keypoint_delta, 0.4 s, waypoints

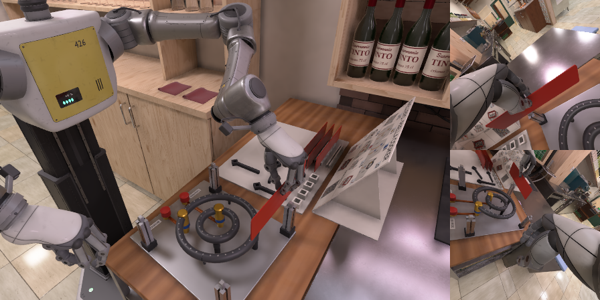R -291 455 310, 0 100 0, 100 0 3, 32, tips 15 27 134, 26 76 135, 7 75 135, -11 43 71. L 115 457 488, 3 100 -3, -77 5 64, 0, tips 17 -42 134, 25 -57 135, 7 -56 135, -12 -47 60. Base. Camera 676, -3 58 82, 100 5 0

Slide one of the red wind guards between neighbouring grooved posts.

R500500500495501500504501501t500499500i500501500m500501500r500500500 L444510429501500502507499496t499489497i499505498m499505497r500501500 B500500500
